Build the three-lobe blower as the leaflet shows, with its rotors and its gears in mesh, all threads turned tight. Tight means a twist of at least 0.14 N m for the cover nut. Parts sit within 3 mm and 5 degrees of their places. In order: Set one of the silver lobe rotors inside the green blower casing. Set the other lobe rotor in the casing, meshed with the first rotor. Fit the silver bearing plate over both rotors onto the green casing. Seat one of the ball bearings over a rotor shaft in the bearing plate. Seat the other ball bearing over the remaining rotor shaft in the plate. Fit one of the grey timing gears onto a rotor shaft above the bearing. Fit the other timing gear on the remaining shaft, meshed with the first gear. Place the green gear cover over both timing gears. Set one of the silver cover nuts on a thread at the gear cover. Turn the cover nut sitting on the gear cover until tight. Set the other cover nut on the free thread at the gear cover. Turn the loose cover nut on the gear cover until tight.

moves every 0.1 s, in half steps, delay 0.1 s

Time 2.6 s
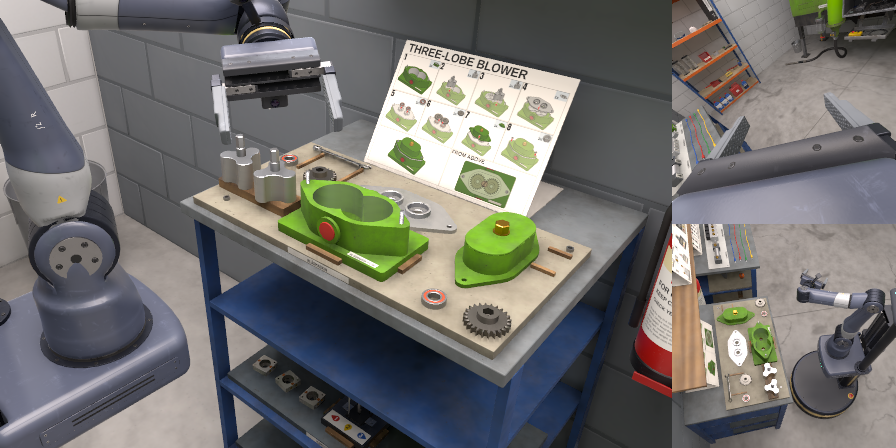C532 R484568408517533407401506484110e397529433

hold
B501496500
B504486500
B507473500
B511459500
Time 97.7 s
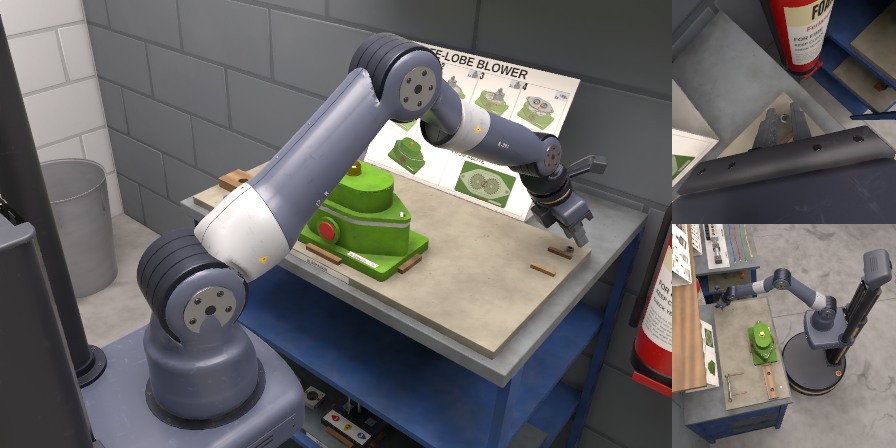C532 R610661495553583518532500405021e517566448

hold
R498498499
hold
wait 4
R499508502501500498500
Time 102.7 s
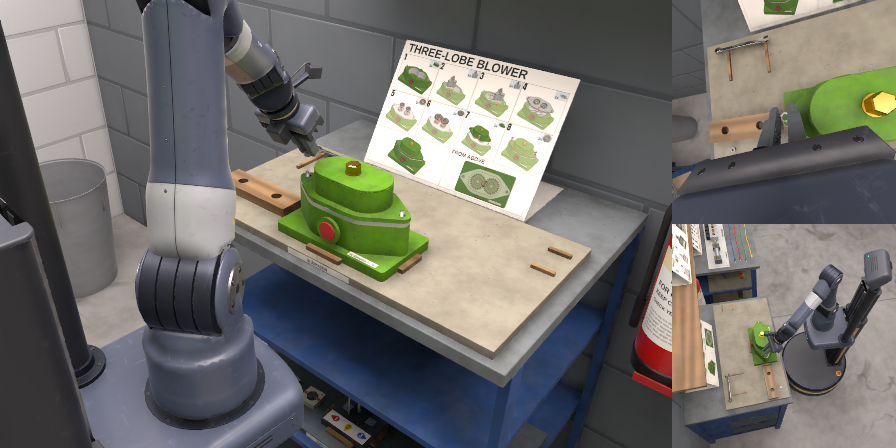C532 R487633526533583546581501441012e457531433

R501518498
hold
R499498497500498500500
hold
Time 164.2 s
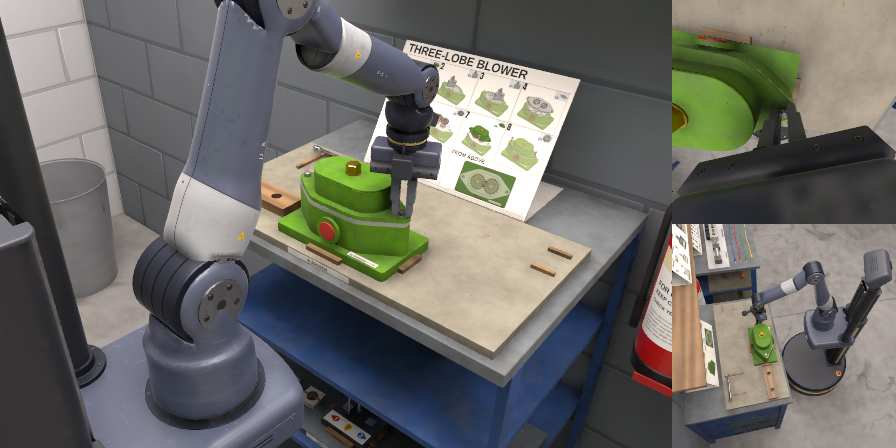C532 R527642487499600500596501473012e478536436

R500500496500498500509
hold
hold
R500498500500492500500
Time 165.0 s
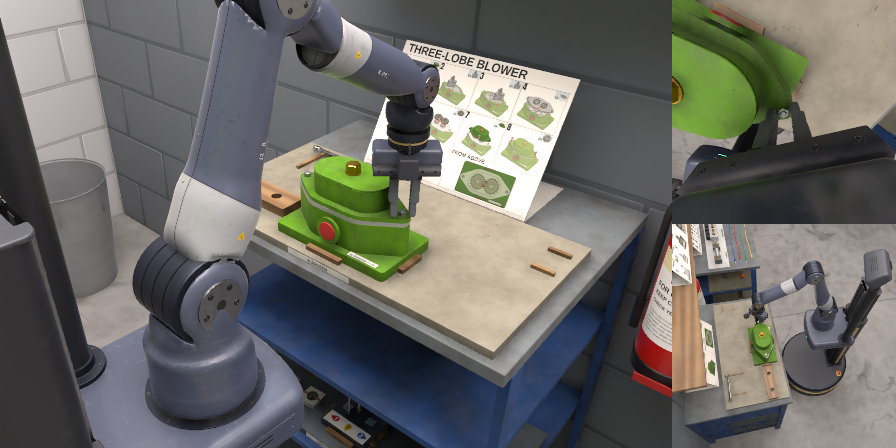C532 R527642487499600499598501519021e478536436

R500500500500384500500
R500500500500384500500
R501498498500382500500
R499498497500382500500
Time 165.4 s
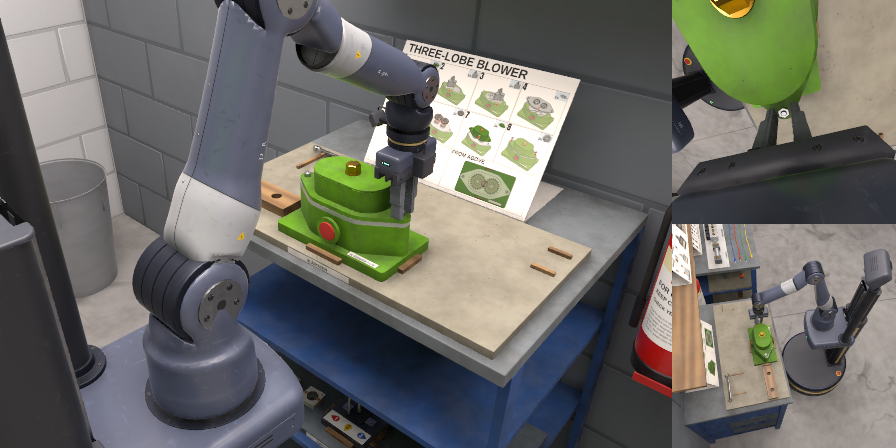C532 R527642487499600499558501581021e478536436

R499498497500384500500
R499500497499382502500
R501500498499382502500
R500500500500384500500
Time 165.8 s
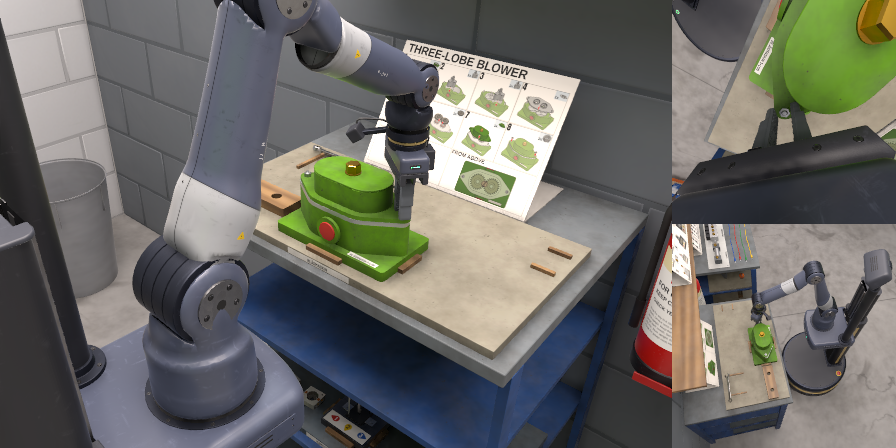C532 R527642487499600499464501593021e479536436

R498498499500384500500
R499498497500384500500
R501498498500384500500
R501500498500382500500
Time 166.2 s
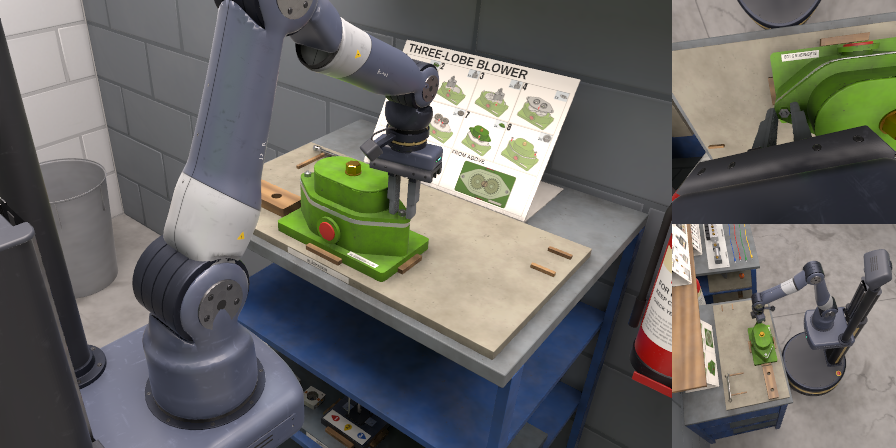C532 R527642487499600499410500543021e478536436

R498500499500382500500
R499500497500384500500
R501498498500382500500
R501498498500382500500
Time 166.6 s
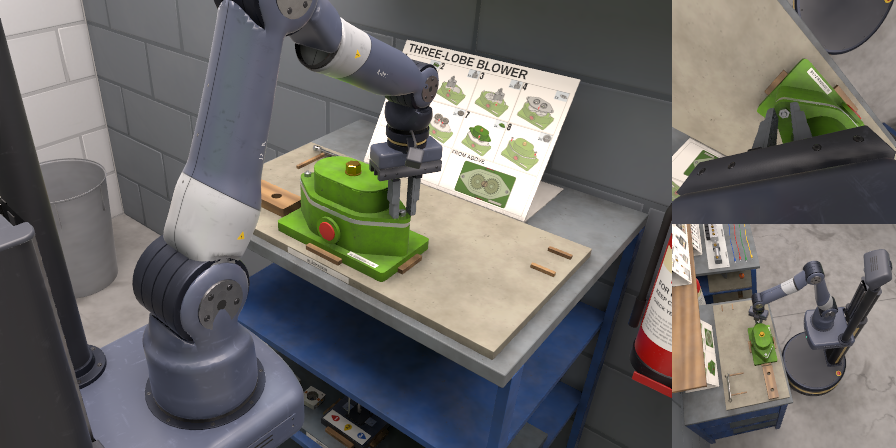C532 R527642487500600499414499449021e478536436

R498498499500382500500
R498500499500384500500
R500500500500382500500
R501500498500390500479
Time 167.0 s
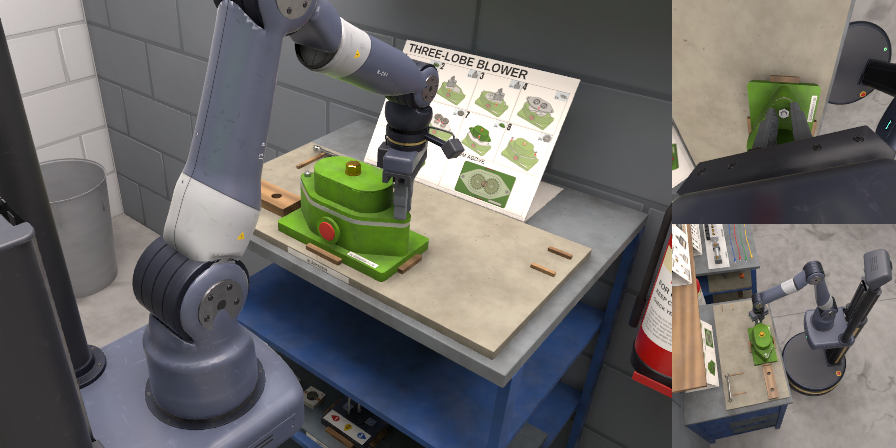C532 R527642487500600499473499404021e478536436

R499498497500434500500
R499498497500474500500
hold
R499498497500508500500
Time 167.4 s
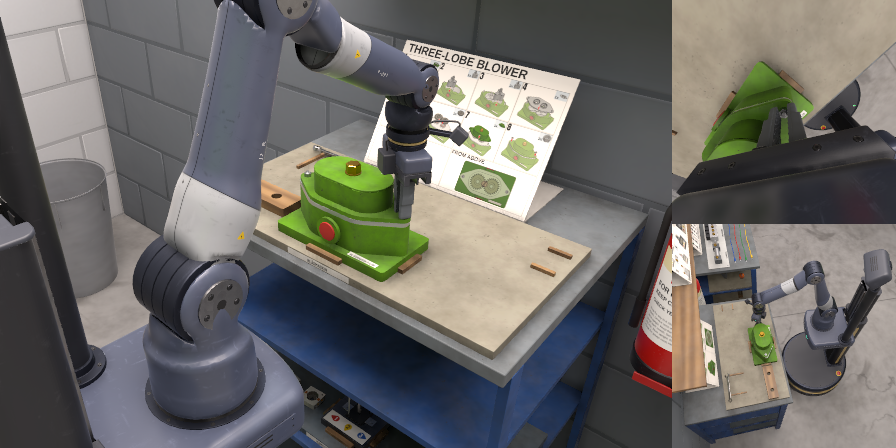C532 R527642487500600499526500403012e478536436

R499498497500550500500
R499500497500592500500
R499500497500612500500
R499500497500618500500
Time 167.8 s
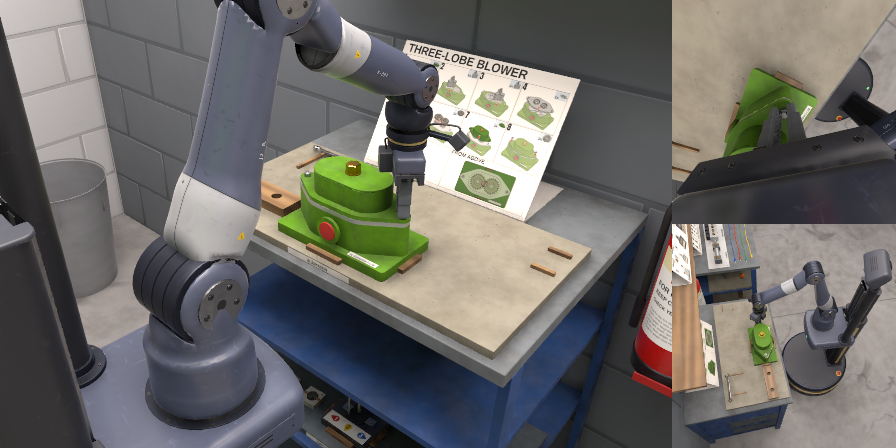C532 R527642487500600499481499402012e478536436

R499500497500620500500
R499500497500616500500
R501500498500618500500
R501500498500614500500
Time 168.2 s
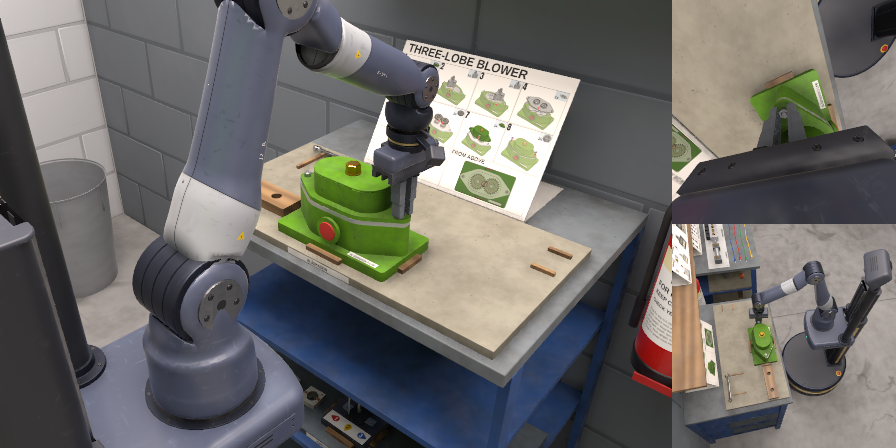C532 R527642487499600499412499453012e478536436

R501500498500616500500
R501500498500618500500
R501500498500616500500
R501500498500616500500
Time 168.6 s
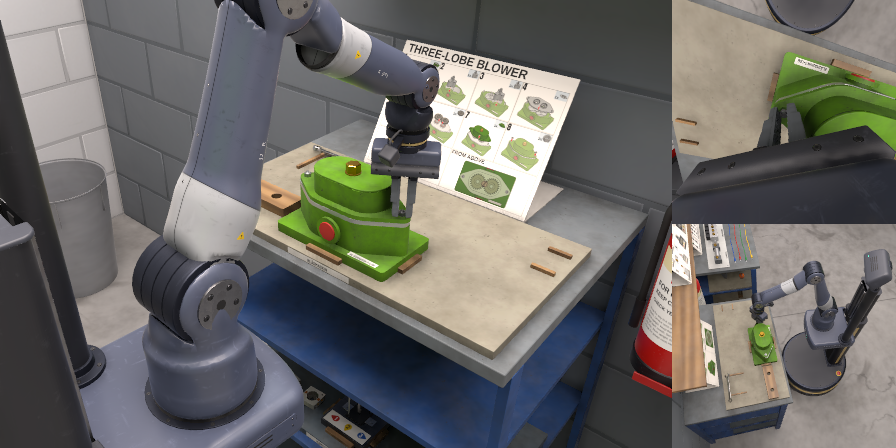C532 R527642487499600499407499537012e479536436

R501500498498616499500
R501500498498618499500
R501500498500618500500
R501500498501618498500
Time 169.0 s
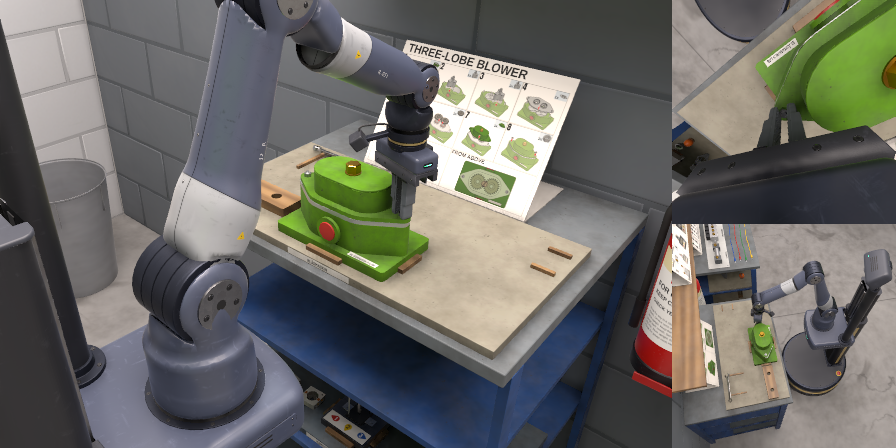C532 R527642487499600499458501591012e479536436

R502500497501618498500
R502500497500616500500
R502500497500618500500
R502500497498618499500
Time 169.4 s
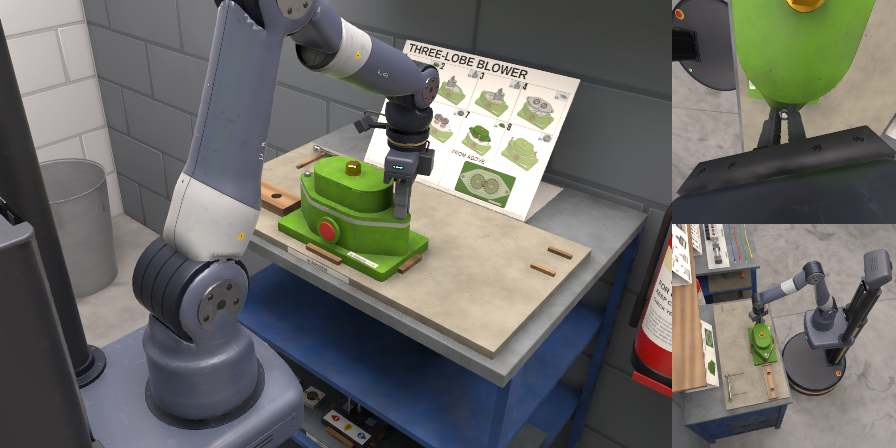C532 R527642487499600500543501590012e479536436

R502500497498616499500
R502500497498618499500
R502500497500616500500
R502500497500610500500
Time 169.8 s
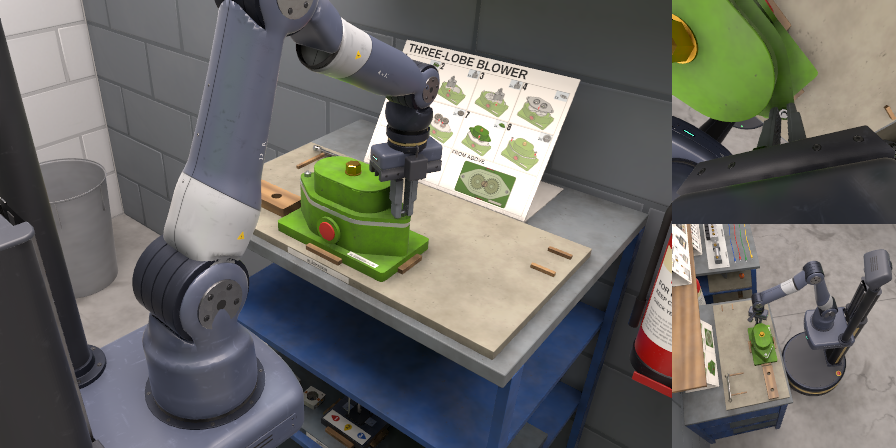C532 R527642487499600500599501515012e479536436

R500500496498570499500
R500500496498524499500
hold
hold
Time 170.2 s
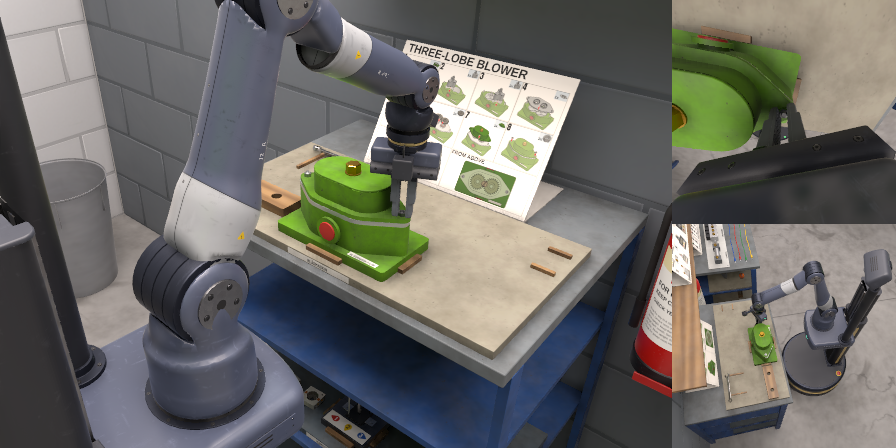C532 R527642487499600500596501473012e479536436

R500500496500498500510
R500500496500498500509
hold
hold
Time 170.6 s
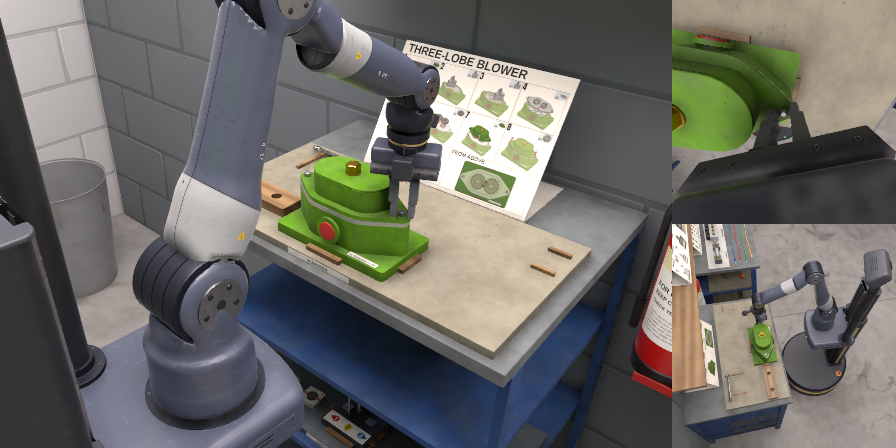C532 R527642487499600500596501473021e479536436

R500498500500492500500
R500498500500452500500
R499498497500408500500
R499498497500388500500
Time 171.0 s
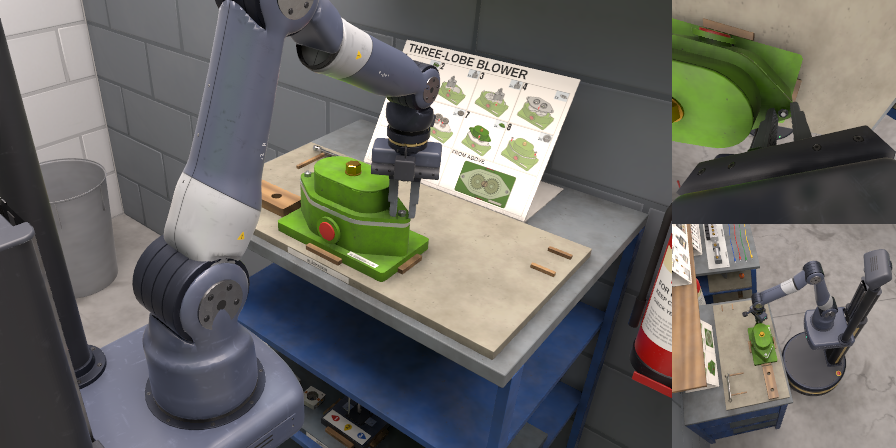C532 R527642487499600499600501497021e479536436

R501500498500384500500
R500500500500384500500
R498500499500382500500
R499498497500384500500
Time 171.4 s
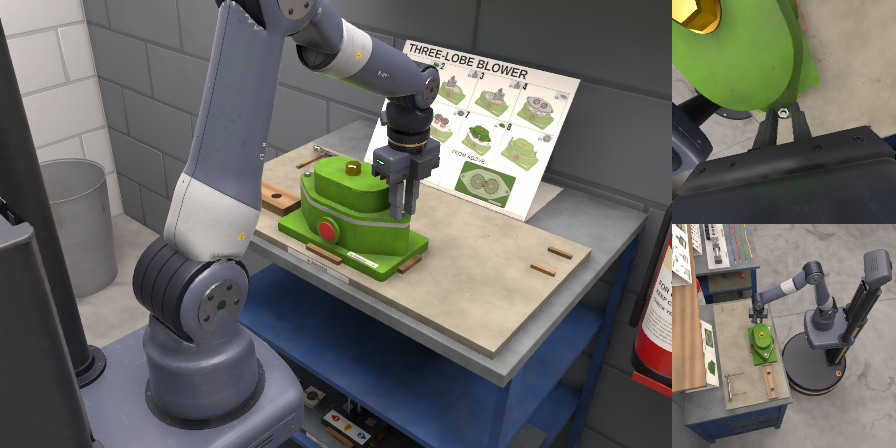C532 R527642487499600499567501574021e479536436

R499498497500382500500
R501498498500382500500
R500500500499382502500
R501500498499384502500
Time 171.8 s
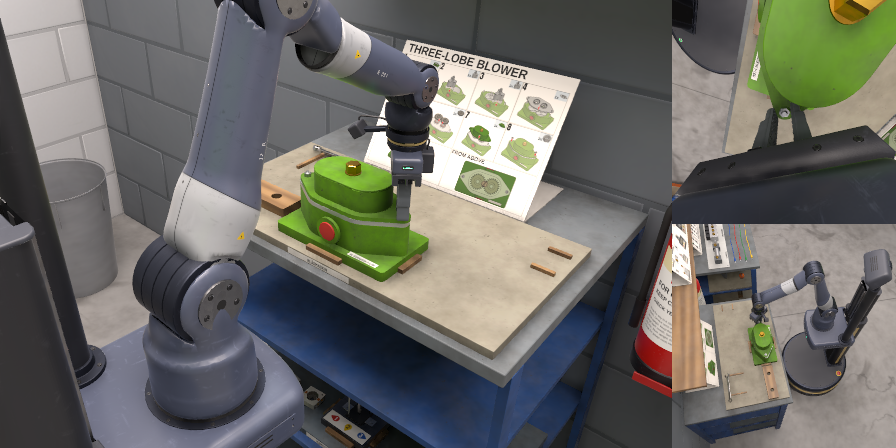C532 R527642487500600499486501599021e479536436

R499500497500384500500
R499498497500382500500
R498498499500382500500
R500500500500382500500
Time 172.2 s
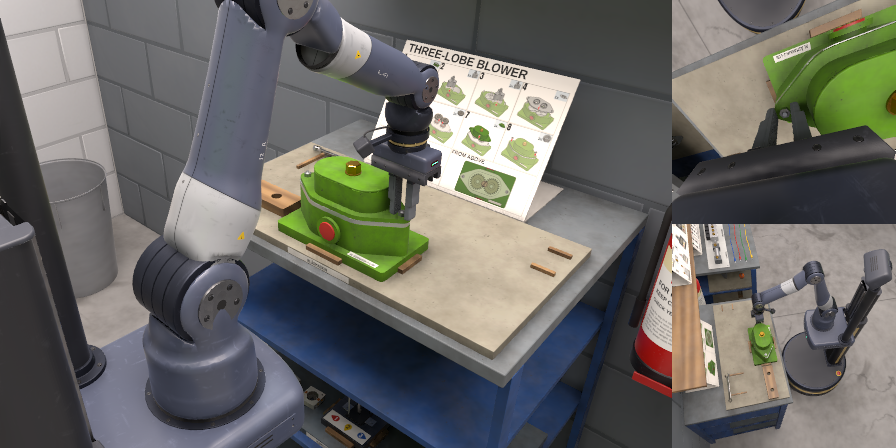C532 R527642487500600499415500553021e478536436

R501500498500384500500
R499498497499386502500
R499498497499382502500
R500500500500382500500
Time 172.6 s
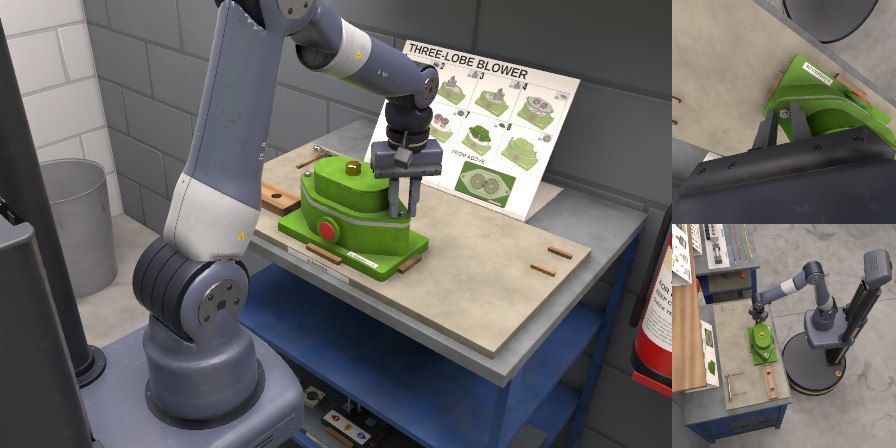C532 R527642487499600499405499469021e479536436

R501500498500384500500
R499498497500382500500
R499498497500384500500
R500498500500384500500
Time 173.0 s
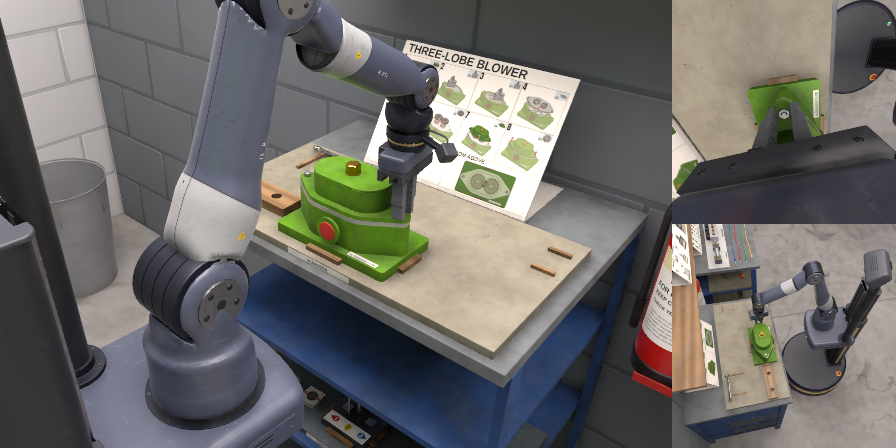C532 R527642487500600499454499411021e479536436

R500500500500390500479
R499500497500432500500
hold
R499498497500496500500
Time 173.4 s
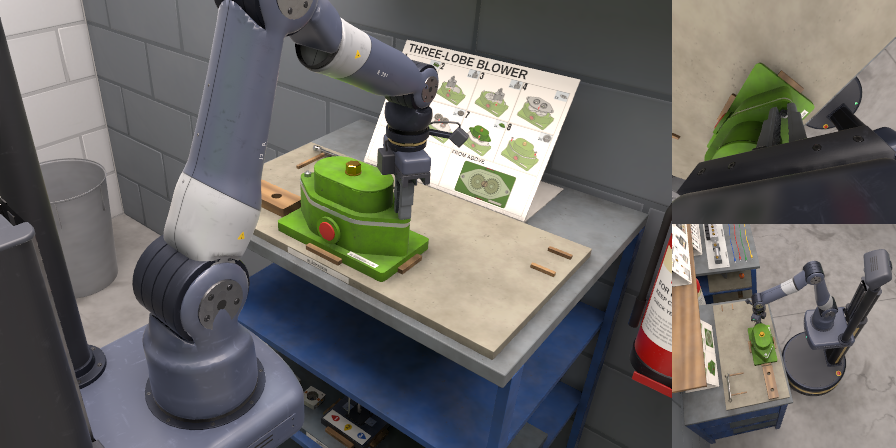C532 R527642487500600499524499403013e478536436

R499498497500508500500
R499498497500550500500
R499498497500596500500
R499500497500614500500
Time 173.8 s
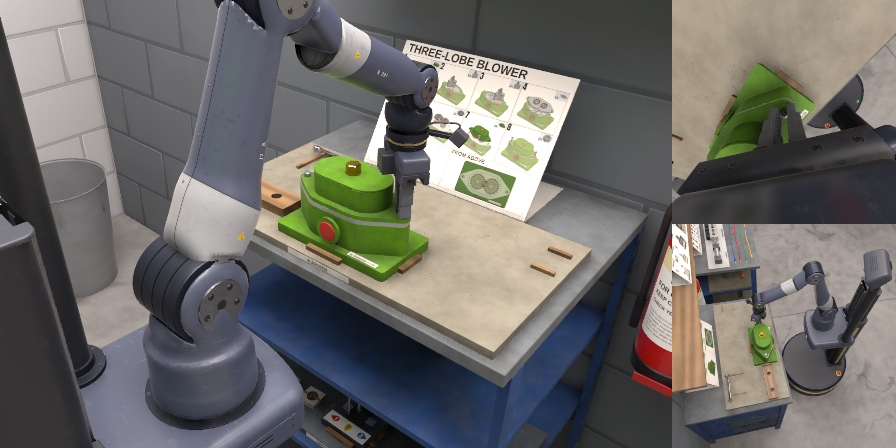C532 R527642487500600499500499400012e478536436

R499500497500618500500
R499500497500620500500
R499500497500620500500
R501500498501620498500
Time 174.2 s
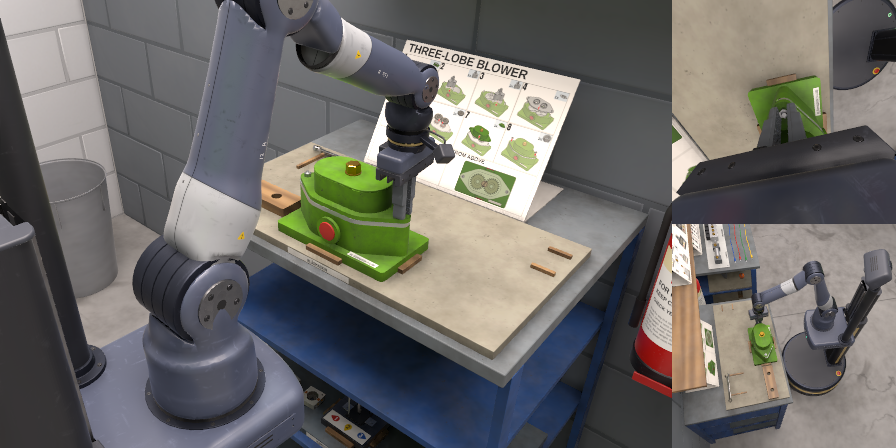C532 R527642487499600499423499436012e479536436

R501500498501620498500
R501500498500620500500
R501500498500618500500
R501500498500620500500
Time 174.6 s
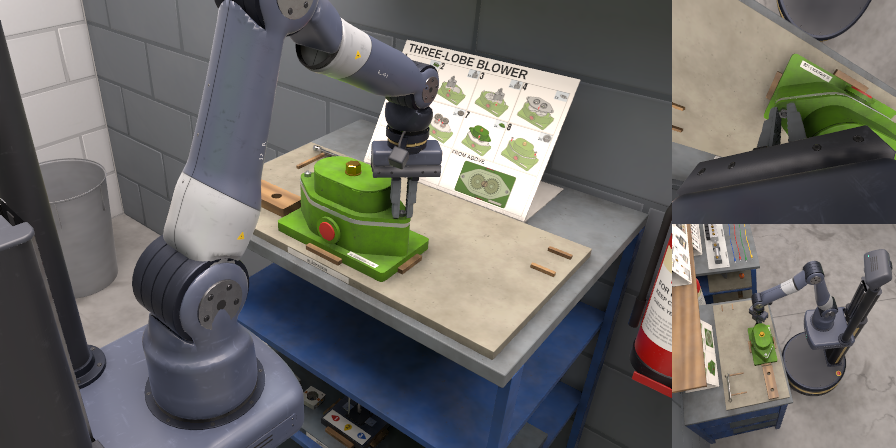C532 R527642487499600499402499520012e479536436

R501500498501620498500
R501500498501620498500
R501500498500622500500
R501500498500618500500
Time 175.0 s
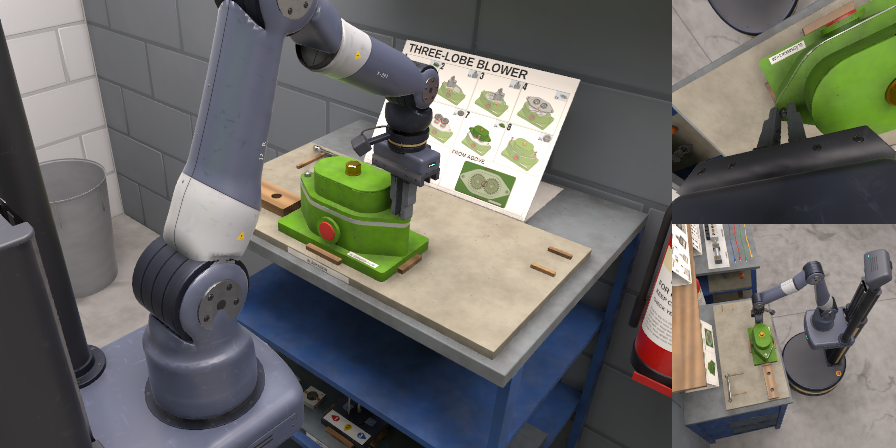C532 R527642487499600499454500589012e479536436

R501500498500620500500
R502500497498620499500
R502500497498620499500
R502500497500618500500
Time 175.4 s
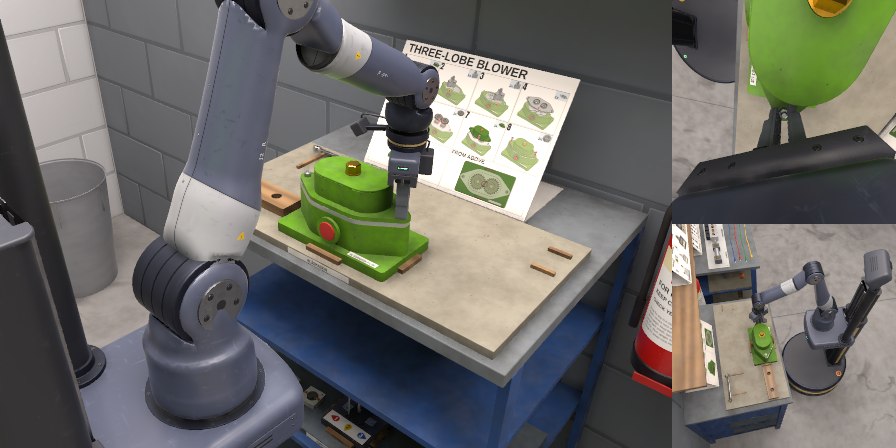C532 R527642487499600499531501595012e479536436

R502500497500612500500
R502500497498570499500
hold
hold
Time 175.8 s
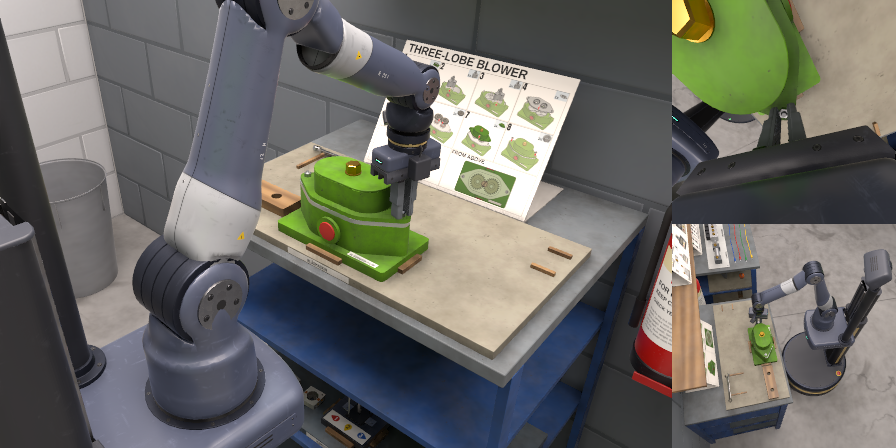C532 R527642487499600499586502550012e479536436

R502500497501502498500
hold
hold
R502500497500502500510
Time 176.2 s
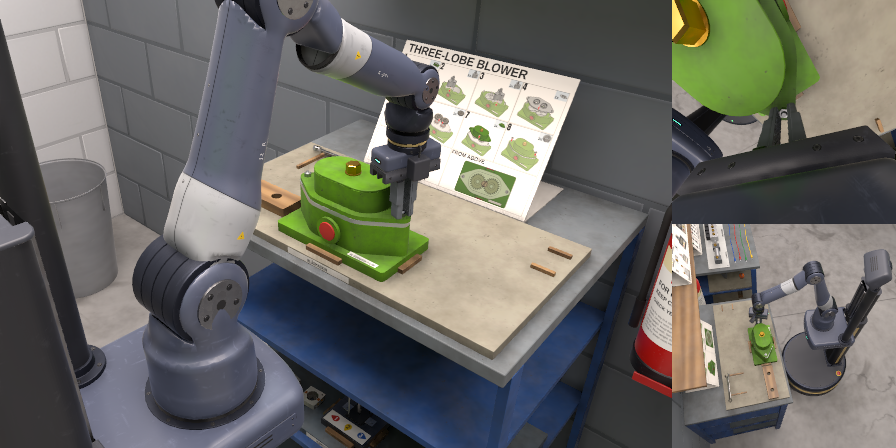C532 R527642487499600500587501549012e479536436

R502500497500502500509
R501498498
hold
hold
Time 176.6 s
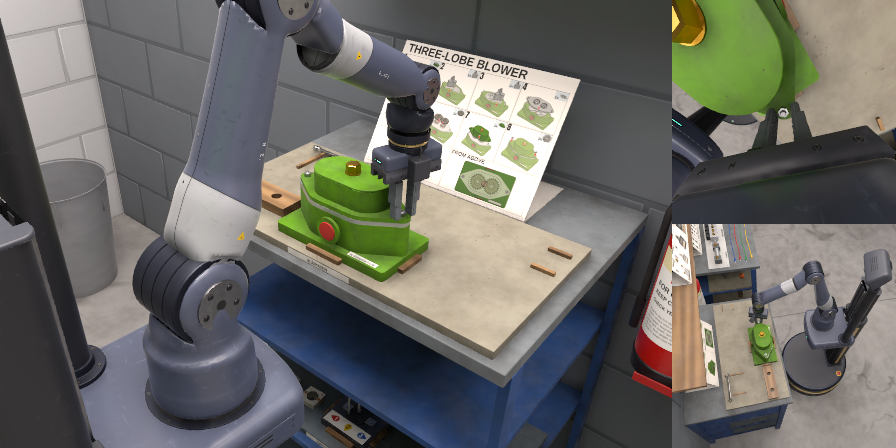C532 R527642487499600500588501548021e479536436

hold
hold
hold
R498500499
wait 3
R499488497
R499472497
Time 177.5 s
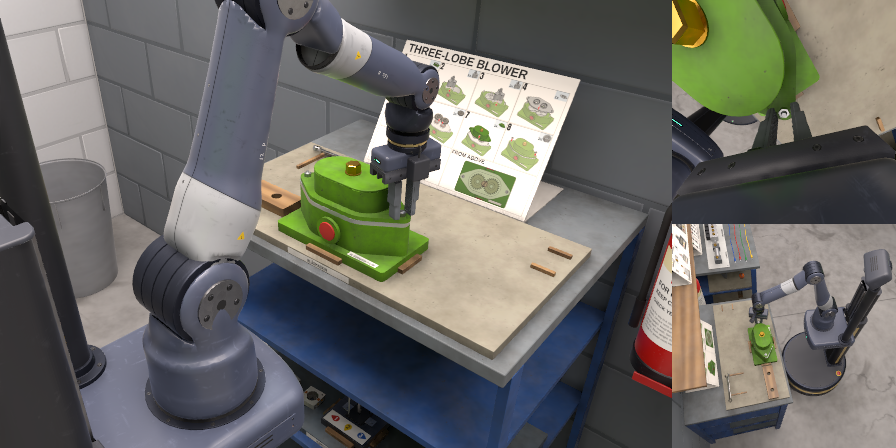C532 R527642487499600500588501548021e478536435

R499448497
R498430499501500498540
R495418497508500498540
R491420495518498497540
